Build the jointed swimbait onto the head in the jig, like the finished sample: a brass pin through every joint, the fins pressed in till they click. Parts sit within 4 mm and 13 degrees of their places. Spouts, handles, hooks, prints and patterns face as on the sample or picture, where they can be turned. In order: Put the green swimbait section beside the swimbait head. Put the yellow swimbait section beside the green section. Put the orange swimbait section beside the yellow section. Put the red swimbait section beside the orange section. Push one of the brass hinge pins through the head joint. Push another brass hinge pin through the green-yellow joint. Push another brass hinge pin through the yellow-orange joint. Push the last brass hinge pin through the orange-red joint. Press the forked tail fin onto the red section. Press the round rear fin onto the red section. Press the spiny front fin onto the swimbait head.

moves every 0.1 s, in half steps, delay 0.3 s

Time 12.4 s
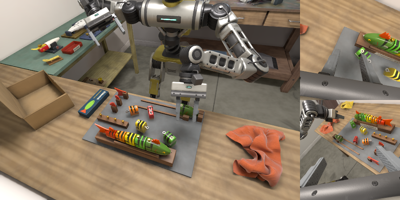C547 R453580416551552432415522452110e402569520 L521618333493578438401501512043e590602381

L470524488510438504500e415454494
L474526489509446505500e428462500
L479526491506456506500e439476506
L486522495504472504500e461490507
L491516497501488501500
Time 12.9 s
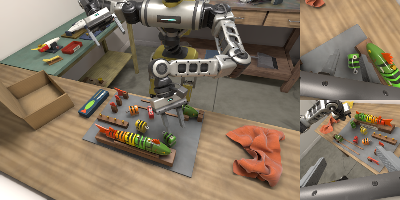C547 R453580416551552432415522452110e402570520 L512624329526584453411501454043e567589376

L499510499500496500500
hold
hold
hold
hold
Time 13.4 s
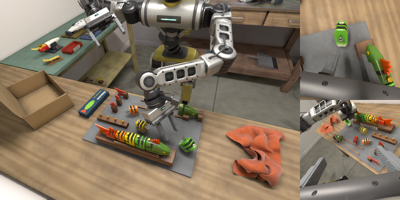C547 R453580416552552432415522452110e402569520 L509629328534586462425501434043e556586377

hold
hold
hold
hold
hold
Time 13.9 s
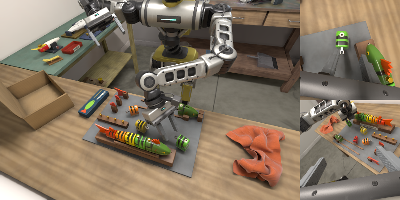C547 R453580416552552432415522452110e402569520 L509629328534586462425501434043e557586377

L507498498499496501500
L517496494499492501500
L532492489501486501500
L543490486501480501500
L543496486500478500500
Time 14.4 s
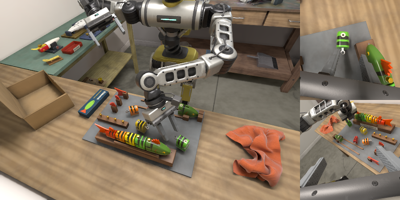C547 R453580416552552432415522452110e402569520 L510629327534586462425500433043e557586377

L535502489500482500500
L521506492500490500500
L511508497500496500500
L504506498
hold
